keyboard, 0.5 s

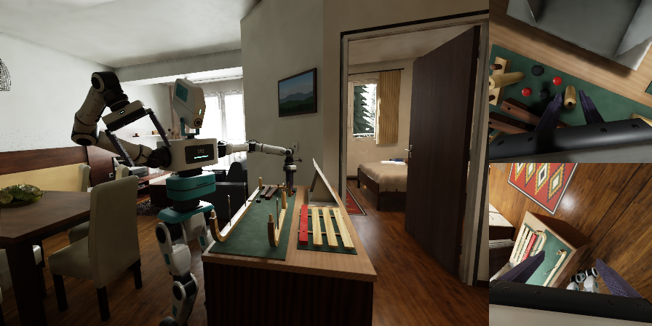R -326 58 756, 41 91 8, -90 41 -15, 128. L 315 420 1620, -1 100 1, 26 1 -97, 43. Base. Camera 504, -1 14 99, 100 5 0

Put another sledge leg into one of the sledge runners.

L> f8 x40
